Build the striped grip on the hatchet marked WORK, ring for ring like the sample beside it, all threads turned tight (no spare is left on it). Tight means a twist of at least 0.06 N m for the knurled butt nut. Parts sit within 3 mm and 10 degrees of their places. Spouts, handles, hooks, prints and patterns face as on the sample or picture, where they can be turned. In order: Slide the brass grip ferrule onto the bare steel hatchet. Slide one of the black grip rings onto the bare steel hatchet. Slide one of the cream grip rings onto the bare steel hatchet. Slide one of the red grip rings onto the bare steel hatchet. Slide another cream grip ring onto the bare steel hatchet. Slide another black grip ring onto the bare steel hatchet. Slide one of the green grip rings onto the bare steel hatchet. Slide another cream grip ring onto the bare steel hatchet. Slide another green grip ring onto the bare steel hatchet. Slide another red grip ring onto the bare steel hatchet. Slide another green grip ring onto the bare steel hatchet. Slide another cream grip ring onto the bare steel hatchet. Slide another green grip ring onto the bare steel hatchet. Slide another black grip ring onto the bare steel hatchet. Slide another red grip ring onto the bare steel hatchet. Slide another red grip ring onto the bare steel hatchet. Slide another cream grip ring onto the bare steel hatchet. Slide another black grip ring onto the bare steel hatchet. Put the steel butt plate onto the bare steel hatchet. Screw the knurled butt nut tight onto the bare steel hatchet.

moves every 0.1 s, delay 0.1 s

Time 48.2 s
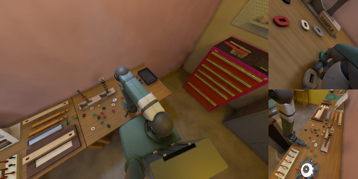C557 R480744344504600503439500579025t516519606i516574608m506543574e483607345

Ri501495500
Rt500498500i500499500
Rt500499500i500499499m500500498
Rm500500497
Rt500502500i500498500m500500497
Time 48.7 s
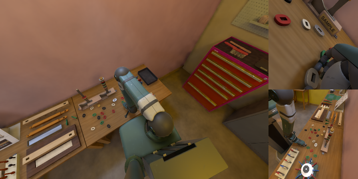C557 R480745344504600503438500579022t516520606i517571607m506543573e483608345

R500500500500499500500m500500497
R499500500503493497500t500502500
R499500500507486493500t500502500i500497500
R499500500511480490500m500500499
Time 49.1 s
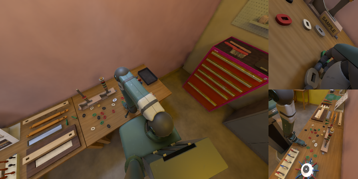C557 R480745344506600505435500576021t516521607i517571608m507543569e483608344

R500500499513476489500
R500500499516475489500
R500500499518476490500
R500501499520477491500
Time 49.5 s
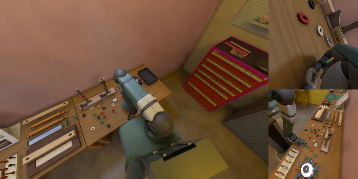C557 R480744344516595528414500552021t516521607i517570608m507543569e480611343

R499500498520479492500
R500500498519483494500
R500501499517487496500i500498499
R500500500510493498500t500501500i500499500
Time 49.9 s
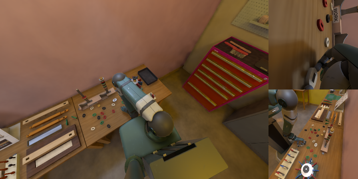C557 R480744345514581557403500524021t516521607i517570608m507543569e478619341

R500500500t500499500i500501500
Rt499496500i499503500
R500500500500500500500t498495500i500505499
Rt499494500i499507499m500500503
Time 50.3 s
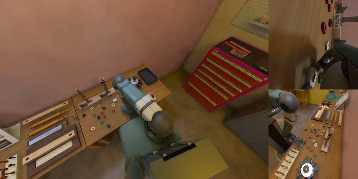C557 R480744345512575565402500517023t516520607i517572608m507543569e478623340

Rt500498500i499504500m500500504
Rt501500500i500502500m500500504
Rm500500503
hold
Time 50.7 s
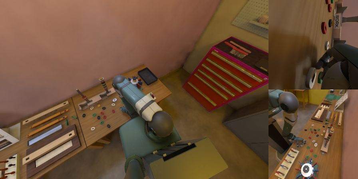C557 R480744345512575565402500517030t515516607i516578608m507543572e478623340

hold
R500500501493505502500
R501499501485512504500
R501499502477521508500
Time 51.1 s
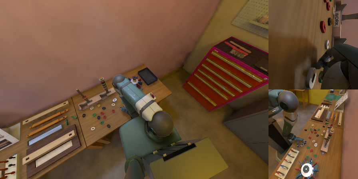C557 R480744345513580559403500522029t516516607i516578608m507543574e478621340

R501498502472529511500
R502498501471535515500
R503499500474539518500t500503499i500495500
R503500500478542521500
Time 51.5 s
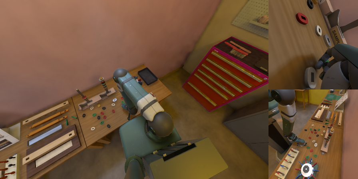C557 R481744344513598518422499562029t516516607i516578608m507543574e481610343

R503500500481543524500i500499500
R503501499486542527500t501504499i500499499m500500498
R503502499490540529500t501500500i500499500m500501500
R502502499494536531500t500501500i500497499m500500498
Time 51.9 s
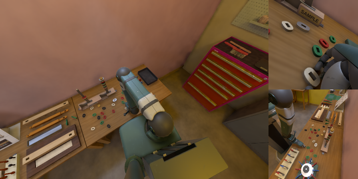C557 R480744343479598495473499596023t516520606i516574607m507543573e485611346

R502502499497531531500t500502501i500496501m500500501
R502502498500522526500t500503500i500496500
R501501499501514519500t501503500i501496500
R501501499501507510500t501504500i501495500
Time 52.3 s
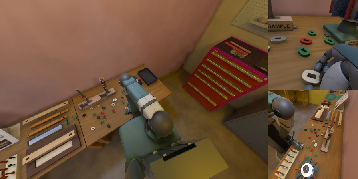C557 R480744342442581507512500599019t516522606i517570608m507543574e487625347

Ri501495500
Rt500503500i500495500
R500500500500500500500t500503500i500495500
Rt500500499i500499499
Rm500500497
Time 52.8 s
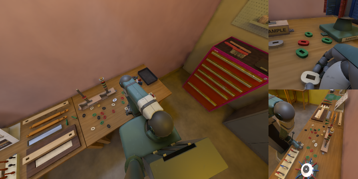C557 R480744342438578510516500599013t517525607i518564608m507543574e488629346

R500500500500499499500
R500500501499495492500t500503500i500497500m500500497
R500500501499489485500m500500497
R499500501500481477500t500502500
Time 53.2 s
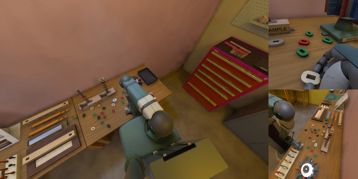C557 R480745342441580508513500599014t517525606i518565607m507543571e488627346

R499501501501475473500
R499501500502477477500
R498499500502483485500
R496489500501490492500
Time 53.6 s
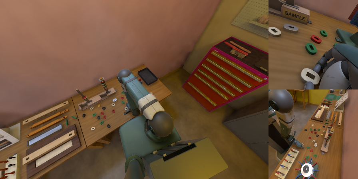C557 R481745343470595495483499599012t518527606i517565608m507543569e486615347

R492477502500495498500
R478469505500496501500
R463465507499494502500
R454464509499493502500
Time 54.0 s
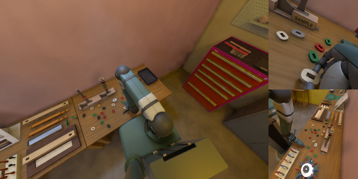C557 R476737343477597493472500596013t517527606i517565608m507543569e484604344

R452464509499494502500
R451463510499495503500
R451463509499495503500
R451463509499496503500
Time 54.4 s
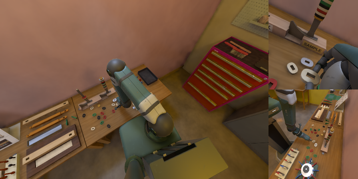C557 R457722348475596490463500593013t517527606i517565608m507543569e478584334

R452463509499496503500
R452463509499497502500
R451463509499497502500
R452464509499497503500
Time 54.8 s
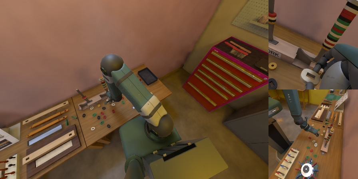C557 R437706352472595487458500591013t517527606i517565608m507543569e477570324

R452463509499498503500
R452463509499498503500i501496498
R452463510499498502500
R453464510499498502500
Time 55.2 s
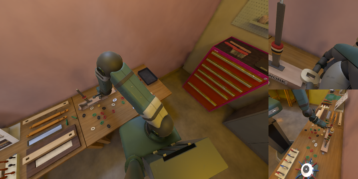C557 R416690356469594485455500589013t517527606i517565608m507543569e478563317

R453464510499499503500
R453464509499499503500
R456466508499499502500
R465473506499499502500
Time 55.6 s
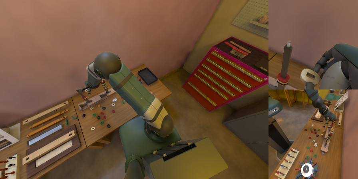C557 R396675361467593482453500588013t517526607i518564608m507543569e476561313

R476481505
R488490503
R496497501500500501500
hold
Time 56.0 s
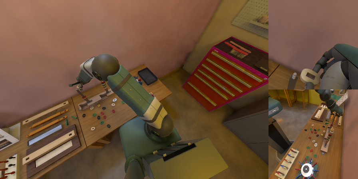C557 R385666363466592481452500588013t517526607i518564608m507543569e475561312

hold
R494501496500499500500
R487501492500497499500
R484502491501496499500
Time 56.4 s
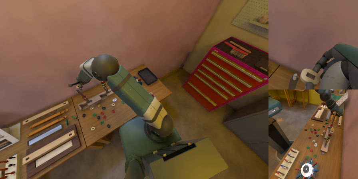C557 R384667362465592481452500588013t517526607i518564608m507543569e474562312

R486502492501496499500
R492502495
R497502498
R500503500
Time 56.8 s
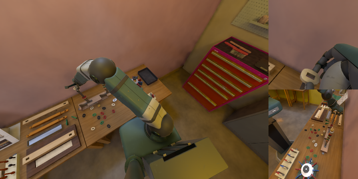C557 R379667359468593480448500585013t517526607i518564608m507543569e472565311

R501503500
R500504500
R500506500
R500509500
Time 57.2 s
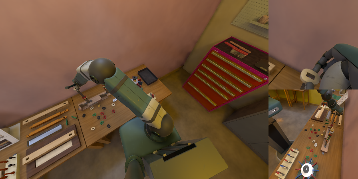C557 R378669359468593480448500585013t517526607i518564608m507543569e471565311

R501511500501499499500
R500513500501498498500
R500515500501498498500
R500522500500501501500
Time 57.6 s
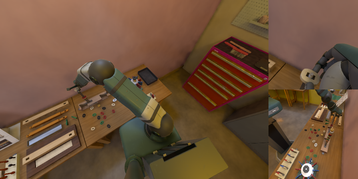C557 R378673359469593480446500584013t517526607i518564608m507543569e470568312

R500530500498504503500
R501538500498503503500
R500543500
R501545500
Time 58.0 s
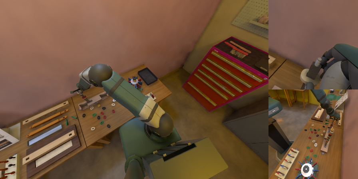C557 R378685359467592480449500586013t517526607i518564608m507543569e466576314

R501543500500500500500
R500532500
R500521500
R501510501
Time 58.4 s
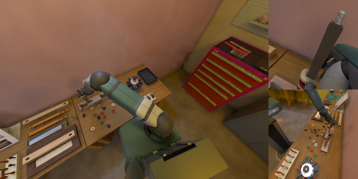C557 R378703359467592480449500586013t517526607i518564608m507543569e462588317

hold
R501502500
hold
Ri500497499
Ri500499500
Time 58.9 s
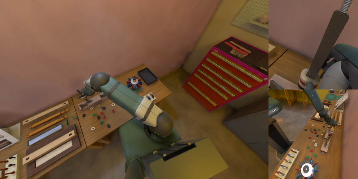C557 R378705359466592480449500586013t518526606i518565608m507543569e461590317

R500502500500499499500t500499500i500501500
R500501500501498498500t500496501i500503500
R502500501t500499500i500501500
R511499506500502500500t499497500i500502500
R521497509499504501500t499494500i499508500m500500502
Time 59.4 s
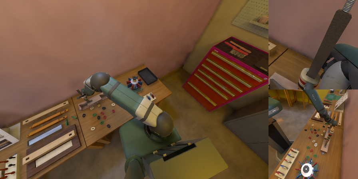C557 R379705359468593480447500585016t518524607i518567608m507543569e461590317

R529496497502499498500t499495500m500500504
R530498480505491493500t499497500m500500504
R520509463509480488500m500500503
R506522454512472486500
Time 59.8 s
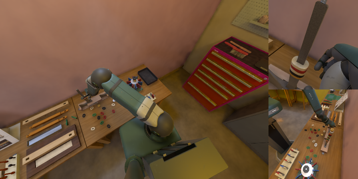C557 R389704357472594482445499584025t517519606i517574608m507543572e464583317

R490533454513469487500
R478539458513469489500m500500501
R472543461514470491500
R471543463514470494500
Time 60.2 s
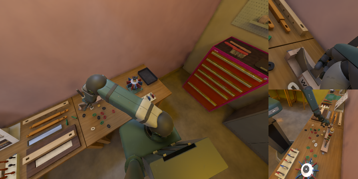C557 R388717340496600494415500553025t516519606i517575608m507543574e458590310

R472540465514472496500
R474536468514474498500
R480528475511480499500
R486520482507487500500
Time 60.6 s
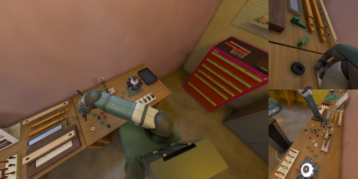C557 R378732328503599512402500519025t516519606i517575608m507543574e451608302

R493510490503494501500
R497503496501498501500
hold
hold
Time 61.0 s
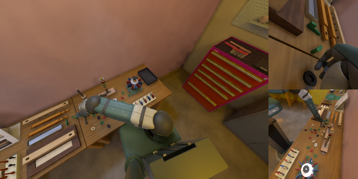C557 R373739322500598522400500502025t516519606i517575608m507543574e449615299

R496502504502498500500t500501500
R492506508505495500500t500502500i500497499m500500499
R492508508505495500500i500498500m499500500
R495509505i500498499m500500499
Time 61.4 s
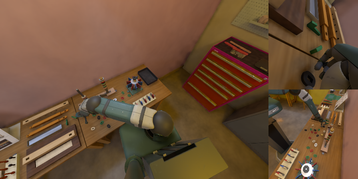C557 R371741324500597525400500498024t516520606i517574608m507543574e450618299

R498509502501499500500t500503500i500496500m500500501
R500508501i500495500
Rt501504500
R500501500t501503500i501495500
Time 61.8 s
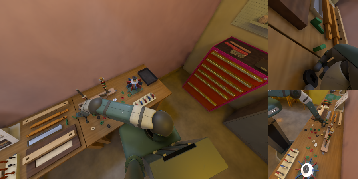C557 R369744325499596527400500496020t516522606i517570607m506543574e450623300

Rt501503500i501495500
Rt500503500i500495500
Rt500499500i500499500m500500499
Rt500500499m500500497
R500501500499501500500t500502499i500498499
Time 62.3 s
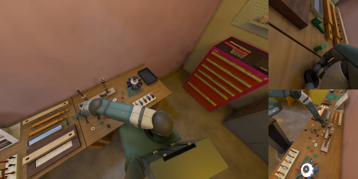C557 R369745325499596527400500496014t517525607i517565608m506543574e450623300

R501501501495506500500m500500497
R502500501491512500500m500500497
R504500501485520502500
R505500501480527504500m500500498
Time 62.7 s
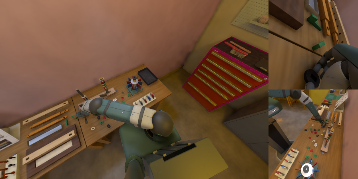C557 R370745325501598518400500508013t517526606i517565608m506543570e450623300

R505500501478530506500
R505500501478531508500
R506501500479531511500
R507501500480530513500
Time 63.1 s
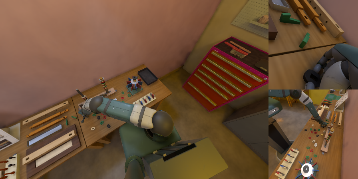C557 R372745324492599488414499550013t517526606i517565608m506543569e451622302

R507501500481528516500
R506501500482525518500
R505502499486519516500
R504500500490513512500
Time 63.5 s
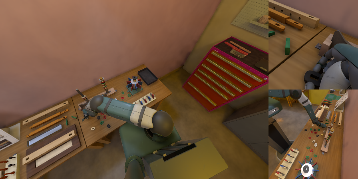C557 R373745323461588471440500580013t517526606i517565608m506543569e451622303

R503489501495506506500
R503474502499502502500
R506458506501501500500
R511448509501501498500
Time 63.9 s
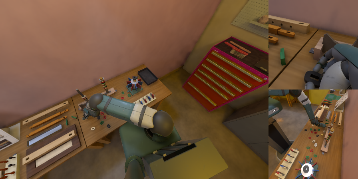C557 R374737324452582470447500585013t517526606i517565608m506543569e451618304

R514443511501501497500
R515441512502501497500
R515441512502501497500
R515441512
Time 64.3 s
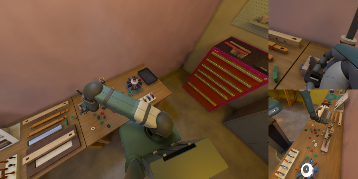C557 R381713329453584472448500586013t517526606i517565608m506543569e454594306

R515441512501501497500
R515441512501501497500
R514442513502501497500
R512442517502501497500
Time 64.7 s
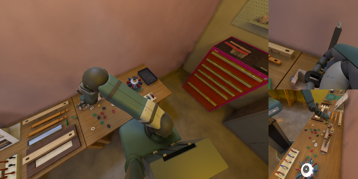C557 R387689334456586475450500587013t517526606i517565608m506543569e464571306

R505448528502502496500
R496457538501503496500
R487473547501504497500
R482486550502503498500
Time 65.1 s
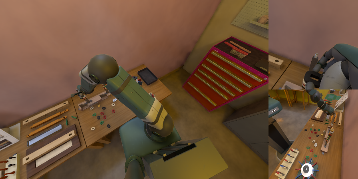C557 R388669347459588478453500588013t517526606i517565608m506543569e475557306

R483495542501502498500
R487497531501502499500
R494499517
hold
